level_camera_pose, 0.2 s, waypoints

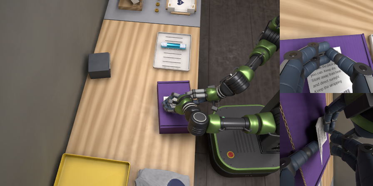R 189 1069 561, -95 30 -3, -30 -95 -1, 18, tips 0 -21 146, 12 15 147, -12 15 147. L 94 1088 555, -56 70 44, 27 -35 90, 0, tips 0 7 145, 12 -3 146, -12 1 143. Base. Camera 1186, -3 87 49, 100 3 0
R547767390405530497470405499018t500500500i500500500m500500500 L524772389444570544527465590000t500500500i500500500m500500500 B500500500

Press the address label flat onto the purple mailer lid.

R552766393405530497470405499017t500501500i500501500 L524773389445571544526465590000t500498500i500500499m500495502
